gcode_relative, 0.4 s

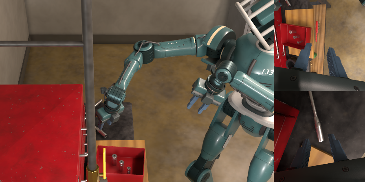R 562 -393 72, 0 -30 -95, -99 12 -4, 38. L 449 -41 318, 14 -37 -92, -49 78 -39, 34. Camera 1530 588 1426, -58 -49 -65, -67 74 4

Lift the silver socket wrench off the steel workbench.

T1 G91 G1 X1.8 Y1.9 Z-0.9 A-0.9 B1.8 C0.0 S38.0
T2 G91 G1 X0.0 Y0.1 Z0.0
